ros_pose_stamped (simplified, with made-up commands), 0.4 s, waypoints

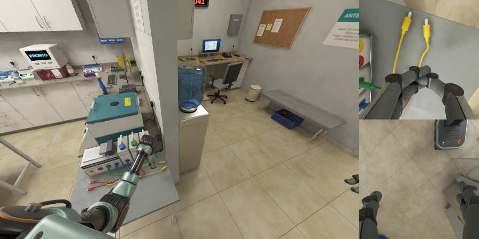R 395 -488 1301, 0 0 -100, 0 100 0, 126, tips 0 -75 146, 12 74 147, -12 74 147. L 485 304 910, -6 5 -100, -68 -74 1, 0, tips 0 -1 136, 12 11 141, -12 10 142. Base. Head 15 40. Camera 135 21 1655, 74 20 -64, 26 -97 0
right_pose: {position: {x: 0.3952, y: -0.4885, z: 1.3014}, orientation: {x: 0.000, y: -1.000, z: -0.001, w: 0.001}}
right_gripper: {position: 0.1261}
right_thumb: {thumb_x: 0.0000, thumb_y: -0.0749, thumb_z: 0.1456}
right_index: {index_x: 0.0115, index_y: 0.0736, index_z: 0.1467}
right_middle: {middle_x: -0.0115, middle_y: 0.0736, middle_z: 0.1467}
left_pose: {position: {x: 0.4851, y: 0.3038, z: 0.9100}, orientation: {x: -0.931, y: 0.362, z: 0.036, w: 0.010}}
left_gripper: {position: 0.0000}
left_thumb: {thumb_x: 0.0000, thumb_y: -0.0006, thumb_z: 0.1363}
left_index: {index_x: 0.0115, index_y: 0.0108, index_z: 0.1413}
left_middle: {middle_x: -0.0115, middle_y: 0.0102, middle_z: 0.1417}
base: {forward: 0.0000, left: 0.0000, turn_left: 0.000}
head: {pan: 0.263, tilt: 0.697}

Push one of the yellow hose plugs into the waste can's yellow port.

right_pose: {position: {x: 0.3954, y: -0.4885, z: 1.3013}, orientation: {x: 0.000, y: -1.000, z: 0.000, w: 0.001}}
left_pose: {position: {x: 0.4853, y: 0.3037, z: 0.9100}, orientation: {x: -0.931, y: 0.362, z: 0.036, w: 0.010}}
left_gripper: {position: 0.0382}
left_thumb: {thumb_x: 0.0000, thumb_y: 0.0506, thumb_z: 0.1446}
left_index: {index_x: 0.0115, index_y: 0.0083, index_z: 0.1420}
left_middle: {middle_x: -0.0115, middle_y: 0.0079, middle_z: 0.1416}
